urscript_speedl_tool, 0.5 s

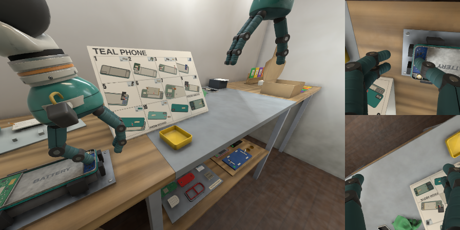R 227 -5 344, 0 100 0, -99 0 -13, 126, tips 0 -75 146, 12 74 147, -12 74 147. L -148 170 187, 14 98 10, -83 18 -53, 38, tips 0 28 146, 12 -27 147, -12 -28 147. Base. Camera 225, 0 43 90, 100 0 0

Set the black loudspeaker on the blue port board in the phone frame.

speedl(in_tool([0.000, 0.000, 0.000, 0.00, 0.00, 0.00]), a=5) # right
rq_move(0) # right
set_thumb([0.000, 0.000, 0.000]) # right
set_index([0.000, 0.000, 0.000]) # right
set_middle([0.000, 0.000, 0.000]) # right
speedl(in_tool([-0.113, 0.064, -0.063, 0.01, -0.02, -0.13]), a=5) # left
rq_move(236) # left
set_thumb([0.000, -0.017, -0.001]) # left
set_index([0.000, 0.011, 0.000]) # left
set_middle([0.000, 0.012, 0.000]) # left
set_base([0.000, 0.000, 0.000])
